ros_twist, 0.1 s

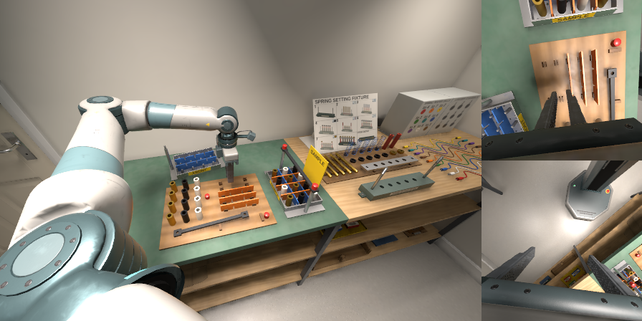R 444 -275 329, 0 0 -100, 0 100 0, 128. L 514 403 88, 0 1 -100, -63 -78 -1, 22. Base. Head 37 39. Camera 123 52 602, 62 47 -63, 60 -80 0

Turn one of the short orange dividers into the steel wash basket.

right_twist: {linear: {x: 0.000, y: 0.000, z: 0.000}, angular: {x: 0.00, y: 0.00, z: 0.00}}
right_gripper: {position: 0.128}
left_twist: {linear: {x: -0.008, y: -0.057, z: -0.015}, angular: {x: 0.00, y: 0.00, z: 0.00}}
left_gripper: {position: 0.022}
cmd_vel: {linear: {x: 0.000, y: 0.000}, angular: {z: 0.00}}
head: {pan: 0.00, tilt: 0.00}
